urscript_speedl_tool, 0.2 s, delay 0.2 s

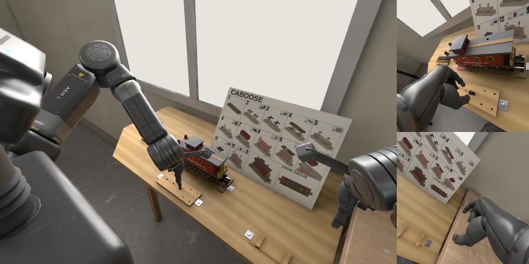R 287 389 265, 0 100 0, 64 0 77, 41, tips 15 8 124, 15 85 125, 7 43 74, -10 40 66, -22 39 60. L -84 514 489, -1 100 1, 8 1 -100, 12, tips 15 -27 125, 15 -66 126, 6 -44 74, -10 -40 66, -21 -39 59. Base. Camera 586, -2 56 82, 100 3 0

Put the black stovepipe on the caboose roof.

speedl(in_tool([-0.001, -0.002, 0.000, 0.00, 0.00, 0.00]), a=5) # right
rq_move(145) # right
set_thumb([0.000, 0.000, 0.000]) # right
set_index([0.000, 0.000, 0.000]) # right
set_middle([0.000, 0.000, 0.000]) # right
set_ring([0.000, 0.000, 0.000]) # right
set_little([0.000, 0.000, 0.000]) # right
speedl(in_tool([0.000, 0.000, 0.000, 0.00, 0.00, 0.00]), a=5) # left
rq_move(223) # left
set_thumb([0.000, 0.000, 0.000]) # left
set_index([0.000, 0.000, 0.000]) # left
set_middle([0.000, 0.000, 0.000]) # left
set_ring([0.000, 0.000, 0.000]) # left
set_little([0.000, 0.000, 0.000]) # left
set_base([0.000, 0.000, 0.00])
